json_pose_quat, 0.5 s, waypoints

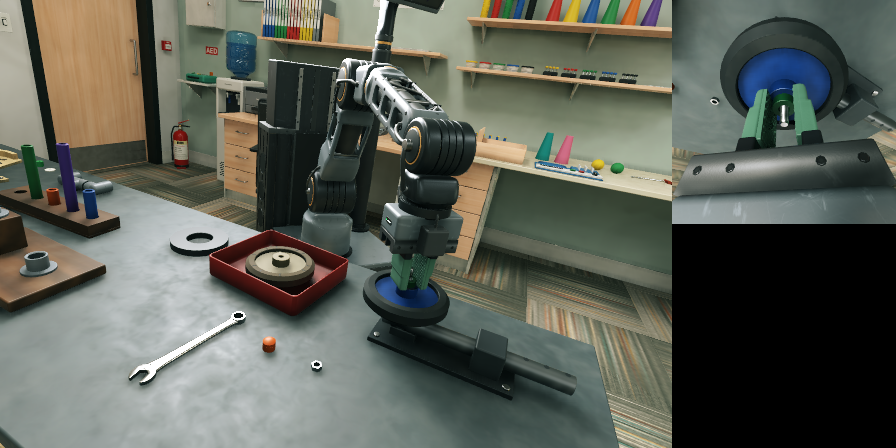R 539 -95 105, 0 0 -100, 19 98 0, 21. Base. Camera 905 -419 366, -82 43 -38, 42 90 11
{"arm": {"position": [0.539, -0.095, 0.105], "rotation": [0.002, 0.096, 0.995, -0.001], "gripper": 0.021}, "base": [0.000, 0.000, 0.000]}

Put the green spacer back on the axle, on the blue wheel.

{"arm": {"position": [0.539, -0.095, 0.104], "gripper": 0.034}}
